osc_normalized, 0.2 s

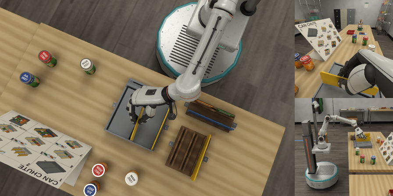R 758 -136 120, 57 1 -82, 1 -100 -1, 0, tips 22 53 176, 34 73 178, 9 74 177, -15 60 80, -31 59 72. Base. Camera 824 -67 1220, -15 -6 -99, -40 91 1

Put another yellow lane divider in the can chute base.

[-0.004, -0.001, -0.001, -0.009, 0.005, -0.021, 1.00, 0.000, 0.000, 0.000, 0.000, 0.000, 0.000, 0.000, 0.000, 0.000, 0.000, 0.000, 0.000, 0.000, 0.000, 0.000, 0.000, 0.000, 0.000]
